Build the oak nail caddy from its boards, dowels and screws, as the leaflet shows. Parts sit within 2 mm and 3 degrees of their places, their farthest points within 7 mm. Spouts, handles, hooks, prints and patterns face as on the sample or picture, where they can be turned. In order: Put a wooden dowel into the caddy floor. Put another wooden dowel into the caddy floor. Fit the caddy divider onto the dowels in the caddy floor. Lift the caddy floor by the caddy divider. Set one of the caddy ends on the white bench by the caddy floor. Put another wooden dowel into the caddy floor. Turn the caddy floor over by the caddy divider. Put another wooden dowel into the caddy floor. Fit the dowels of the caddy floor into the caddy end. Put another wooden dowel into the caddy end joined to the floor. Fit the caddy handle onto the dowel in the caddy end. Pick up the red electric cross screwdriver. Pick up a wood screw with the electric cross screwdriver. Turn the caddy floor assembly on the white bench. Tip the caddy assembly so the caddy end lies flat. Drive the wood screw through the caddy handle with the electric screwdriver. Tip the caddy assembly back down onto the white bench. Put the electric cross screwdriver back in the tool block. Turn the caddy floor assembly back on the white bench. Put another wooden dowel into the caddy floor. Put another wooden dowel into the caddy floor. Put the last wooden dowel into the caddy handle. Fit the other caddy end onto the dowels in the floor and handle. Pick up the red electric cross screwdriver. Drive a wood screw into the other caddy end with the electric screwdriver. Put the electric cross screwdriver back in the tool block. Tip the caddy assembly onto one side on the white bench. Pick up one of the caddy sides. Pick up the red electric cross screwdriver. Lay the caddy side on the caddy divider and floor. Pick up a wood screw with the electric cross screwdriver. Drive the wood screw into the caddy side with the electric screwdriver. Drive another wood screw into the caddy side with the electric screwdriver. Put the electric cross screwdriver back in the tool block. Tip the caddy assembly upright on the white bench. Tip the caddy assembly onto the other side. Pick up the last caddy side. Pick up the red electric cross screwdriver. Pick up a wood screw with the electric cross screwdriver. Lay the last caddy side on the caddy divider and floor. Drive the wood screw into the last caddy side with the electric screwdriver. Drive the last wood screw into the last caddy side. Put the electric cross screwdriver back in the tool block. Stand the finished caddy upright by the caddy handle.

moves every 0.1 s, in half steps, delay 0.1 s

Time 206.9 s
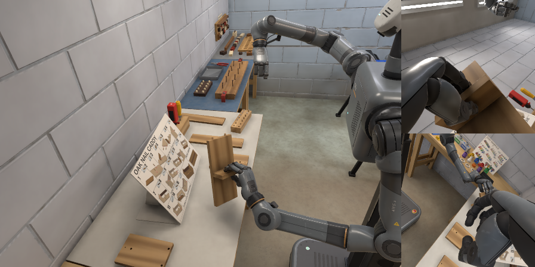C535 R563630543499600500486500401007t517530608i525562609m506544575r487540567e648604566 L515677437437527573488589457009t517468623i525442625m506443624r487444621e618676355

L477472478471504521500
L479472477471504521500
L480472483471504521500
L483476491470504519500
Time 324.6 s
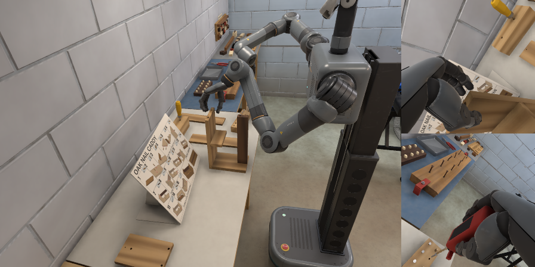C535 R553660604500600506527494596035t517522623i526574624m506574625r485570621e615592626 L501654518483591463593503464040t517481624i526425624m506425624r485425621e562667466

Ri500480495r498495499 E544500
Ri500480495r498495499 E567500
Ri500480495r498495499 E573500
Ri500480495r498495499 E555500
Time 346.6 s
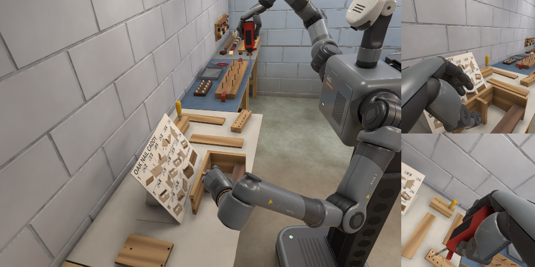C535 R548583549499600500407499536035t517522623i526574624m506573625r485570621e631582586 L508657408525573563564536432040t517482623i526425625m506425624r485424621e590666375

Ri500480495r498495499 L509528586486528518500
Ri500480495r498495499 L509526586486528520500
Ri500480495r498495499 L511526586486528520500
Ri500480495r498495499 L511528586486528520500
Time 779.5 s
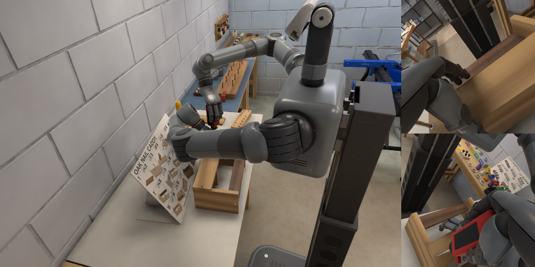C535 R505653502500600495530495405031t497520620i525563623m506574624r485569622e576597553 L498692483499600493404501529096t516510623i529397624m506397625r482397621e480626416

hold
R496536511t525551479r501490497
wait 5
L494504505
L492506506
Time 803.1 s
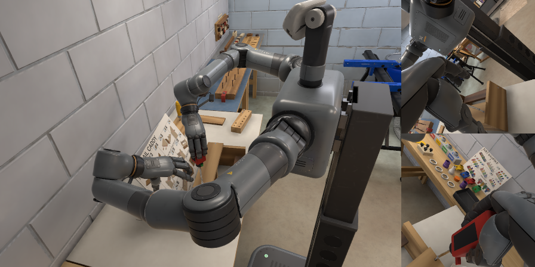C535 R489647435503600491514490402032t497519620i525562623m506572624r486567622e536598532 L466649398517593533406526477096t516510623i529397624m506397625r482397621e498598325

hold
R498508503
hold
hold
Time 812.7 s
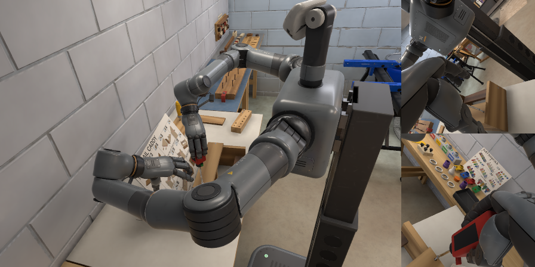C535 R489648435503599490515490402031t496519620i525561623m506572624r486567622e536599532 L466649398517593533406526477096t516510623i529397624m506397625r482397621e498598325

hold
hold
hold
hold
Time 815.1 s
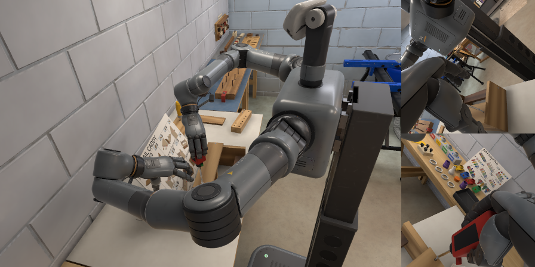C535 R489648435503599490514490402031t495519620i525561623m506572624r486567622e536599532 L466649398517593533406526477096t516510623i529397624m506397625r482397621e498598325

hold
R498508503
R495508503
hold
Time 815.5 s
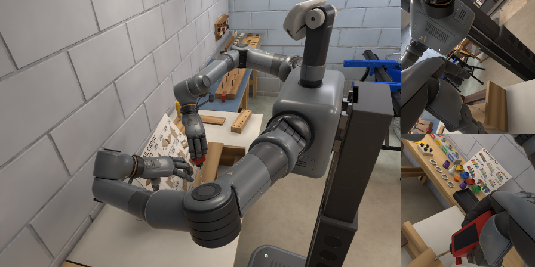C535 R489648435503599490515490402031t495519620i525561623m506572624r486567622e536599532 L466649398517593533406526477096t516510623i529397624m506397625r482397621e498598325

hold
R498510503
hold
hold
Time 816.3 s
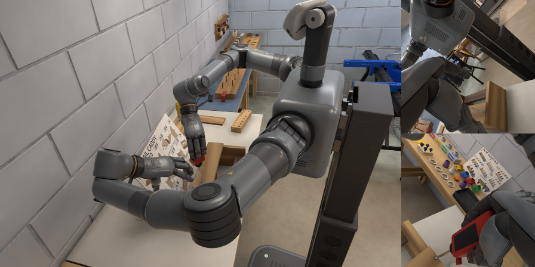C535 R488648435503599490515490402031t495519620i525561622m506572624r486567622e536599532 L466649398517593533406526477096t516510623i529397624m506397625r482397621e498598325

hold
hold
hold
hold
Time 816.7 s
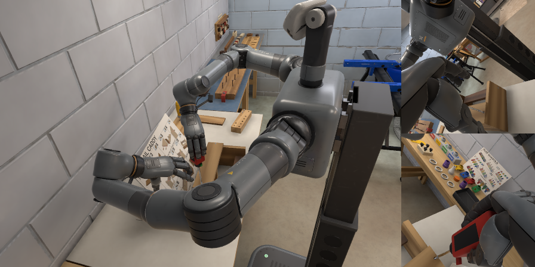C535 R488648435503599490515490402031t495519620i525561622m506572624r486567622e536599532 L466649398517593533406526477096t516510623i529397624m506397625r482397621e498598325

hold
hold
hold
hold
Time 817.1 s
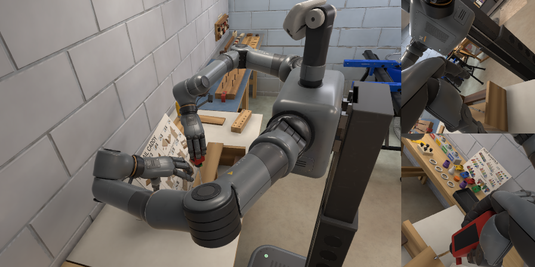C535 R488648435503599490515490402031t495519620i525561622m506572624r486567622e536599532 L466649398517593533406526477096t516510623i529397624m506397625r482397621e498598325

hold
hold
hold
hold
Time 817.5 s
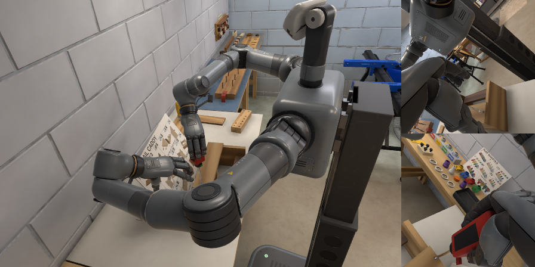C535 R488648435503599490515490402031t495519620i525561622m506572624r486567622e536599532 L466649398517593533406526477096t516510623i529397624m506397625r482397621e498598325

hold
hold
hold
hold
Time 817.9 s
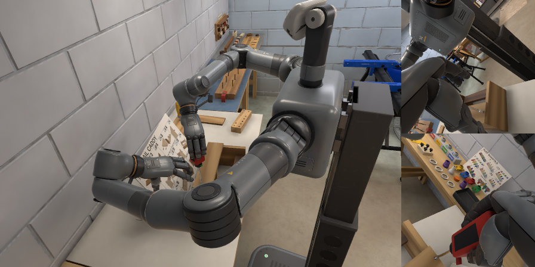C535 R488648435503599490515490402031t495519620i525561622m506572624r486567622e536599532 L466649398517593533406526477096t516510623i529397624m506397625r482397621e498598325

hold
hold
hold
hold
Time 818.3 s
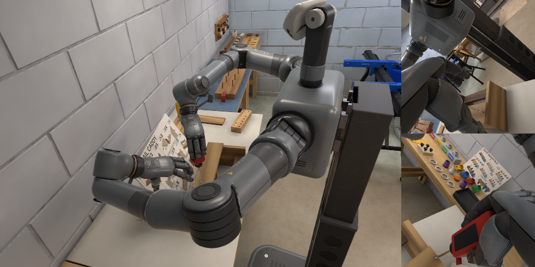C535 R488648435503599490515490402031t495519620i525561622m506572624r486567622e536599532 L466649398517593533406526477096t516510623i529397624m506397625r482397621e498598325

hold
Rt522551480i498477489m500481494
hold
hold
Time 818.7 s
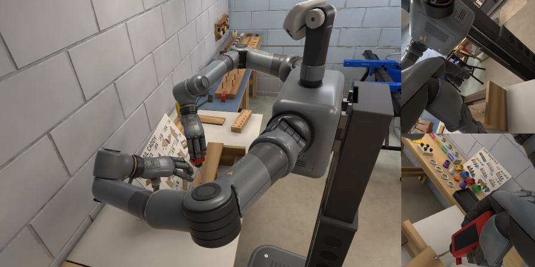C535 R488648435503599490515490402031t495519620i525561623m506572624r486567622e536599532 L466649398517593533406526477096t516510623i529397624m506397625r482397621e498598325

hold
hold
hold
hold
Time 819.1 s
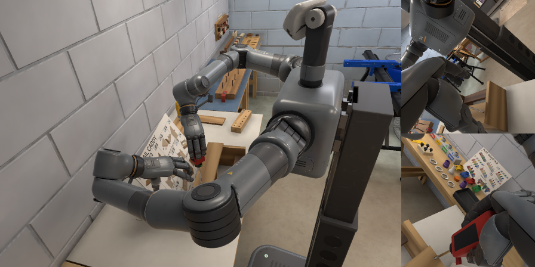C535 R488648435503599490515490402031t496519620i525562623m506572624r486567622e536599532 L466649398517593533406526477096t516510623i529397624m506397625r482397621e498598325

hold
hold
hold
hold
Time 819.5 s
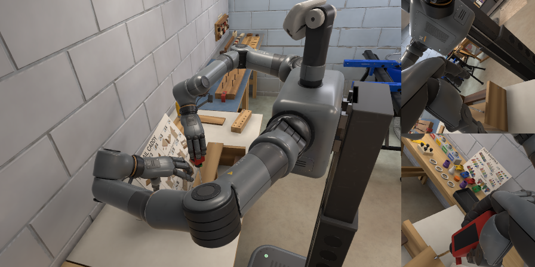C535 R488648435503599490515490402031t496519620i525562623m506572624r486567622e536599532 L466649398517593533406526477096t516510623i529397624m506397625r482397621e498598325

hold
hold
hold
hold
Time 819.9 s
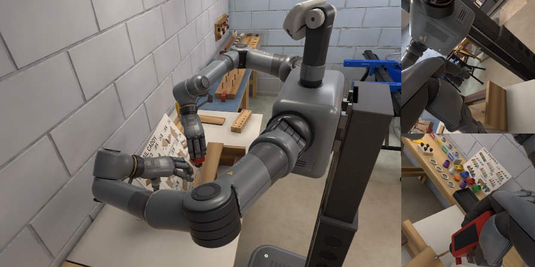C535 R488648435503599490515490402031t496519620i525562623m506572624r486567622e536599532 L466649398517593533406526477096t516510623i529397624m506397625r482397621e498598325

hold
hold
hold
hold
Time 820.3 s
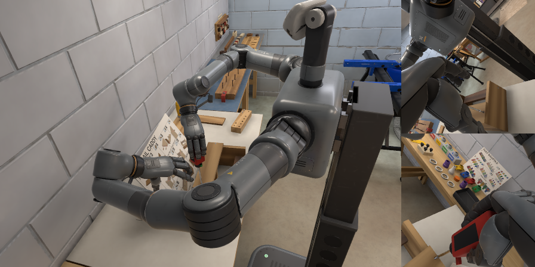C535 R488648435503599490515490402031t496519620i525562623m506572624r486567622e536599532 L466649398517593533406526477096t516510623i529397624m506397625r482397621e498598325

hold
hold
hold
hold
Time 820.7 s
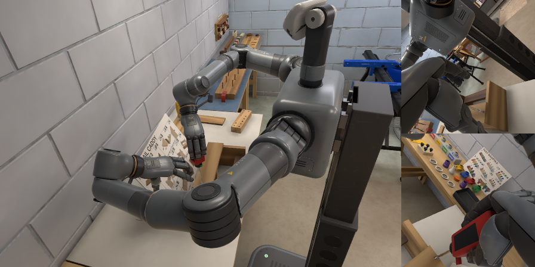C535 R488648435503599490515490402031t496519620i525562623m506572624r486567622e536599532 L466649398517593533406526477096t516510623i529397624m506397625r482397621e498598325

hold
hold
hold
hold
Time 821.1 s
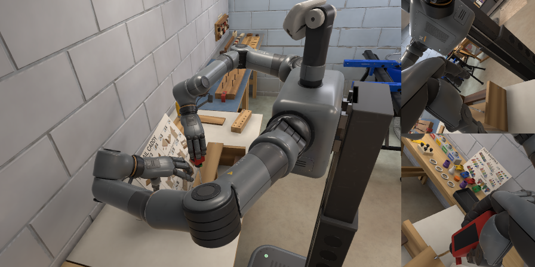C535 R488648435503599490515490402031t496519620i525562623m506572624r486567622e536599532 L466649398517593533406526477096t516510623i529397624m506397625r482397621e498598325

hold
hold
hold
hold
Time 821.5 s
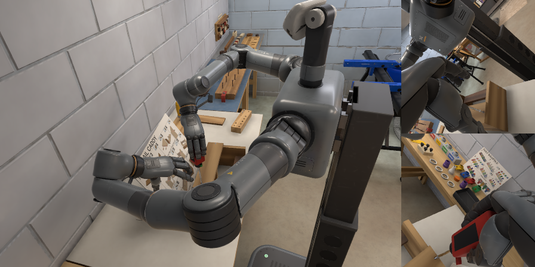C535 R488648435503599490515490402031t496519620i525562623m506572624r486567622e536599532 L466649398517593533406526477096t516510623i529397624m506397625r482397621e498598325

hold
hold
hold
hold
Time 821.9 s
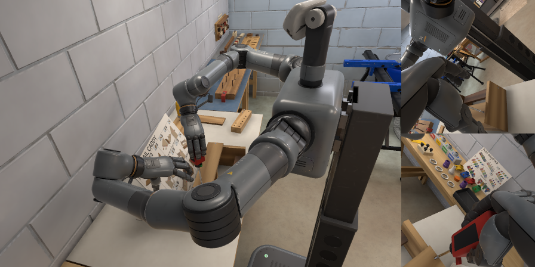C535 R488648435503599490515490402031t496519620i525562623m506572624r486567622e536599532 L466649398517593533406526477096t516510623i529397624m506397625r482397621e498598325

hold
hold
hold
hold
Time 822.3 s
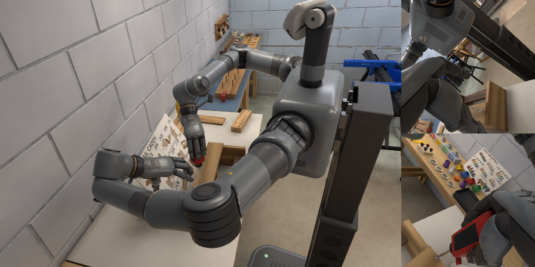C535 R488648435503599490515490402031t496519620i525562623m506572624r486567622e536599532 L466649398517593533406526477096t516510623i529397624m506397625r482397621e498598325

hold
hold
hold
hold
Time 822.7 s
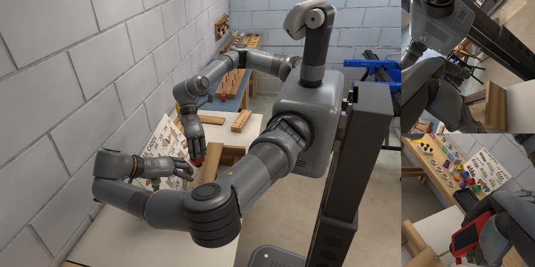C535 R488648435503599490515490402031t496519620i525562623m506572624r486567622e536599532 L466649398517593533406526477096t516510623i529397624m506397625r482397621e498598325

hold
hold
hold
hold
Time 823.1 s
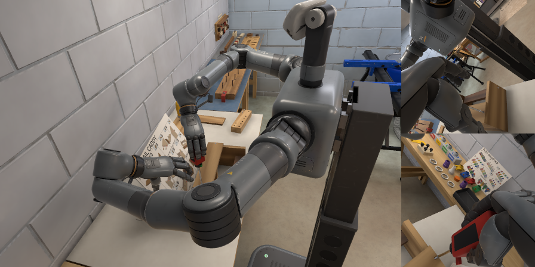C535 R488648435503599490515490402031t496519620i525562623m506572624r486567622e536599532 L466649398517593533406526477096t516510623i529397624m506397625r482397621e498598325

hold
hold
hold
hold
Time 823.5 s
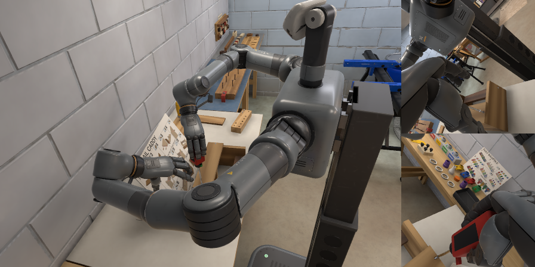C535 R488648435503599490515490402031t496519620i525562623m506572624r486567622e536599532 L466649398517593533406526477096t516510623i529397624m506397625r482397621e498598325

hold
hold
hold
hold
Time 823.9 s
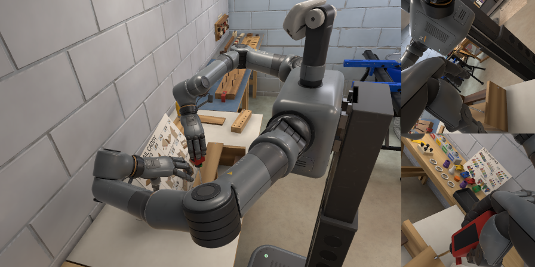C535 R488648435503599490515490402031t496519620i525562623m506572624r486567622e536599532 L466649398517593533406526477096t516510623i529397624m506397625r482397621e498598325

hold
hold
hold
hold
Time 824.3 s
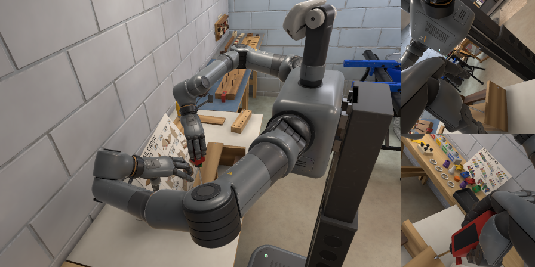C535 R488648435503599490515490402031t496519620i525562623m506572624r486567622e536599532 L466649398517593533406526477096t516510623i529397624m506397625r482397621e498598325

hold
hold
hold
hold
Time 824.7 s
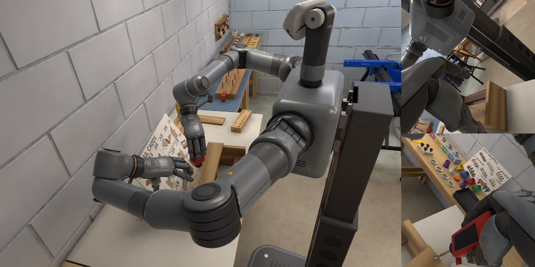C535 R488648435503599490515490402031t496519620i525562623m506572624r486567622e536599532 L466649398517593533406526477096t516510623i529397624m506397625r482397621e498598325

hold
hold
hold
hold
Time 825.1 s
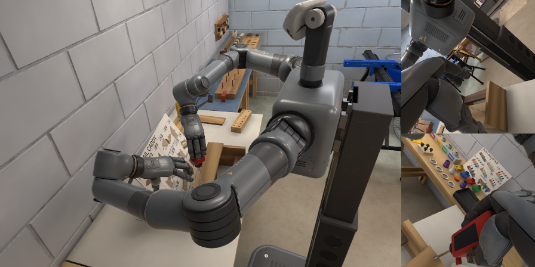C535 R488648435503599490515490402031t496519620i525562623m506572624r486567622e536599532 L466649398517593533406526477096t516510623i529397624m506397625r482397621e498598325

hold
hold
hold
hold
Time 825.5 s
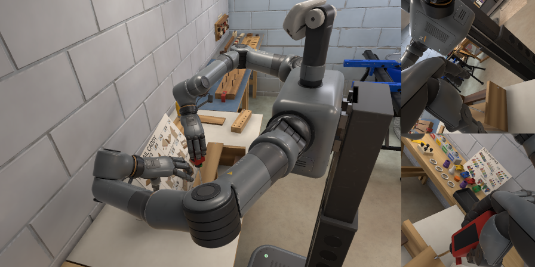C535 R488648435503599490515490402031t496519620i525562623m506572624r486567622e536599532 L466649398517593533406526477096t516510623i529397624m506397625r482397621e498598325

hold
hold
hold
hold
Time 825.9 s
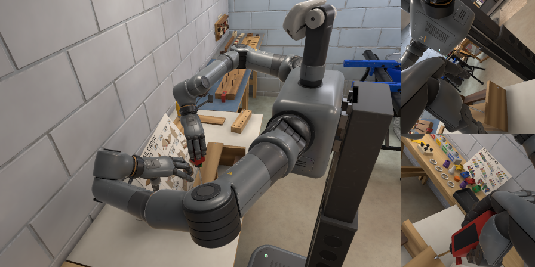C535 R488648435503599490515490402031t496519620i525562623m506572624r486567622e536599532 L466649398517593533406526477096t516510623i529397624m506397625r482397621e498598325

hold
hold
hold
Rt520551480r500491497
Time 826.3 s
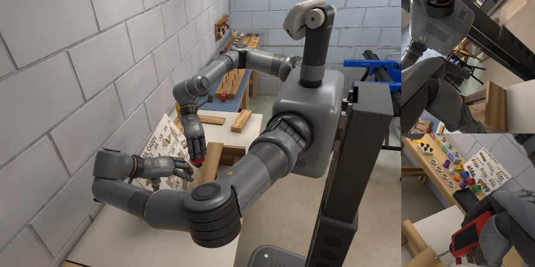C535 R488648435503599490515490402031t496519620i525562623m506572624r486567622e536599532 L466649398517593533406526477096t516510623i529397624m506397625r482397621e498598325

hold
hold
hold
R500504503
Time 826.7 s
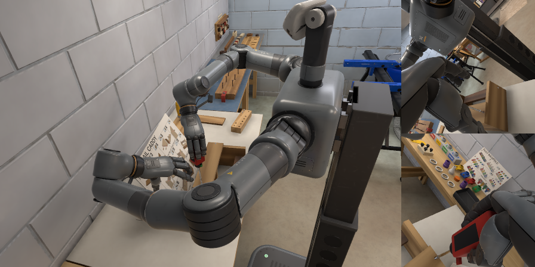C535 R488649435503599490515490402031t495519620i525561623m506572624r486567622e536599532 L466649398517593533406526477096t516510623i529397624m506397625r482397621e498598325

R502506501
R503506500503502502500
R505508497503502505500
R507508498503500505500
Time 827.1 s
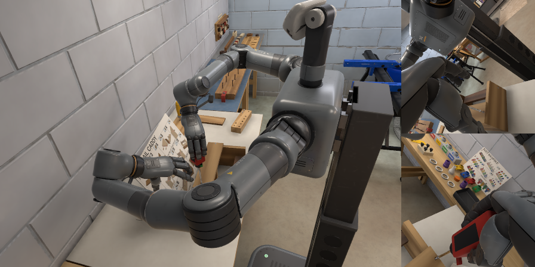C535 R489649435503600490514490402031t495519620i525561623m506572624r486567622e536599532 L466649398517593533406526477096t516510623i529397624m506397625r482397621e498598325

R507510498503500505500
hold
R500512500
hold
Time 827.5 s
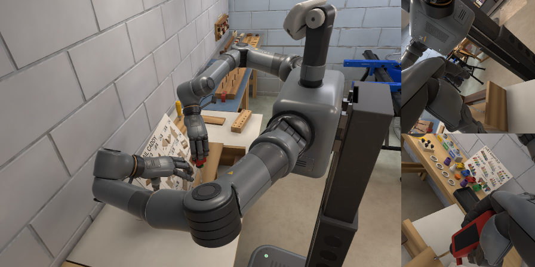C535 R490649434499600492515492401031t494520619i525561623m506572624r486568622e536598532 L466649398517593533406526477096t516510623i529397624m506397625r482397621e498598325

hold
R499514502t523551481r500491497
hold
R500514503
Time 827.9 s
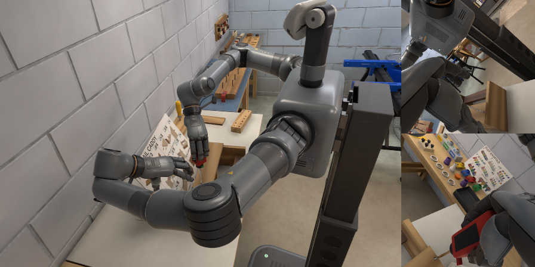C535 R490649434499600492515492401030t494520619i525561622m506572624r486568622e536598532 L466649398517593533406526477096t516510623i529397624m506397625r482397621e498598325

R499516502
hold
R499516502
hold
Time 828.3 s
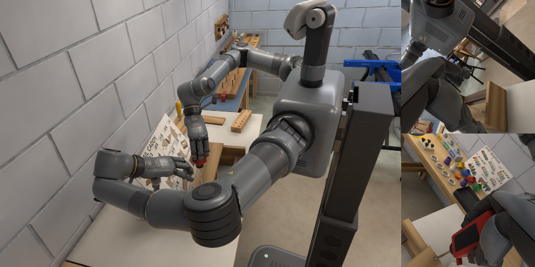C535 R490649434498600492515492401031t494520619i525561622m506572624r486568621e536598532 L467649398517593533406526477096t516510623i529397624m506397625r482397621e498598325

R498518503
hold
R499518502
R499518502t527552479i498479491
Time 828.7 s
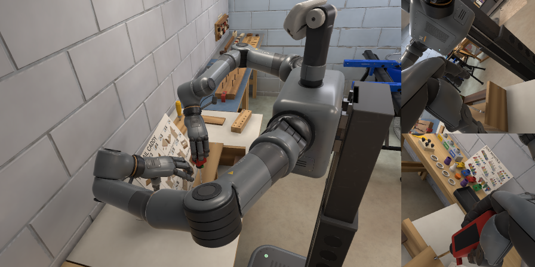C535 R490649434498600492515492402031t494520619i525561622m506572624r486568621e536599532 L467649398517593533406526477096t516510623i529397624m506397625r482397621e498598325

hold
R498520503
hold
R499520502
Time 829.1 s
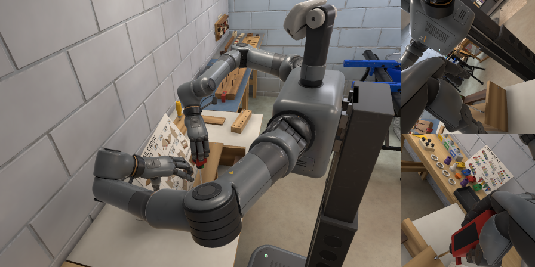C535 R490650434498600492515492401032t497519620i525562623m506572624r486567621e536598532 L467649398517593533406526477096t516510623i529397624m506397625r482397621e498598325

R499522502
hold
hold
R499522502
